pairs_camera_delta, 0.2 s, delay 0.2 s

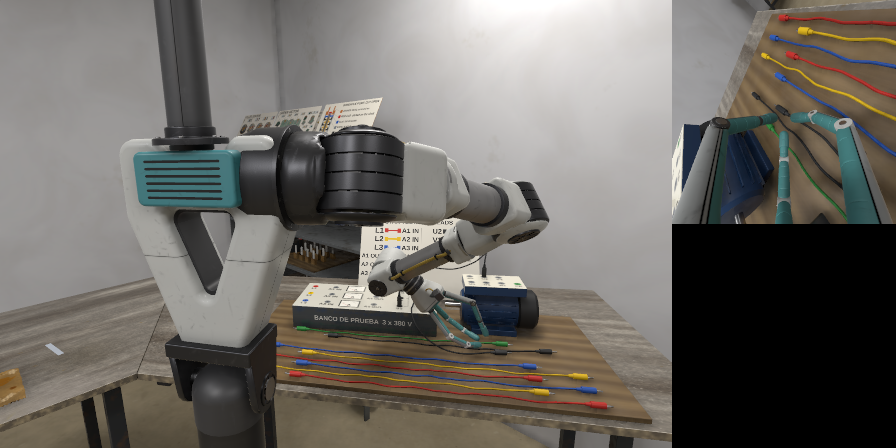R 365 291 1015, 77 63 -4, -59 75 30, 24, tips 0 -18 200, 16 9 199, -16 10 199. Base. Camera 1461, -3 -98 -21

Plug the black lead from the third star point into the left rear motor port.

position x=+10 y=+7 z=-4 rotation rx=-0.2 ry=-2.9 rz=-0.5 grip=-7 thumb thumb_x=+0 thumb_y=+4 thumb_z=+0 index index_x=-3 index_y=-2 index_z=+0 middle middle_x=+4 middle_y=-2 middle_z=+0 | base forward=+0 left=+0 turn_left=+0.0
